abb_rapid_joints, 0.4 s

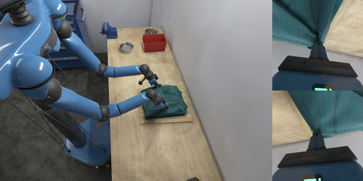R joints -12 23 82 -3 -74 11, 679 -104 1017, 51 6 -86, -2 100 5, 4. L joints -13 23 82 -5 -74 15, 675 97 1018, 52 -3 -86, -2 100 -5, 5. Torso joints 817. Base. Camera 373 -624 1991, 11 57 -81, 99 -14 3
T_ROB_R: MoveAbsJ [-11.5,23.3,81.6,-2.7,-73.8,11.1], vmax, fine, tool0;
T_ROB_R: g_MoveTo 4.1;
T_ROB_L: MoveAbsJ [-13.1,23.0,82.2,-5.1,-74.4,15.1], vmax, fine, tool0;
T_ROB_L: g_MoveTo 4.6;
Set_torso [816.8];
Set_base [0.0,0.0,0.0];

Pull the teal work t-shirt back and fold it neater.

T_ROB_R: MoveAbsJ [-11.1,27.3,70.3,-2.9,-65.3,11.0], vmax, fine, tool0;
T_ROB_R: g_MoveTo 5.6;
T_ROB_L: MoveAbsJ [-12.5,26.5,71.5,-5.7,-65.8,15.8], vmax, fine, tool0;
T_ROB_L: g_MoveTo 0.0;
Set_base [0.1,0.0,0.0];
